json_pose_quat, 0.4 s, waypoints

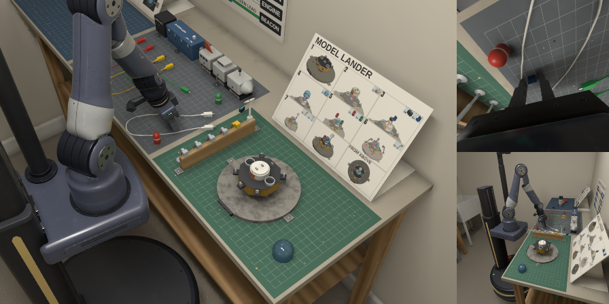R 349 163 18, 26 1 -97, -5 100 -1, 27. Base. Camera -36 -890 1096, 33 59 -74, 87 -49 -1
{"arm": {"position": [0.349, 0.163, 0.018], "rotation": [0.130, -0.026, 0.991, 0.000], "gripper": 0.027}, "base": [0.000, 0.000, 0.000]}

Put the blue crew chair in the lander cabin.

{"arm": {"position": [0.350, 0.163, 0.018], "gripper": 0.000}, "base": [0.001, 0.000, 0.000]}
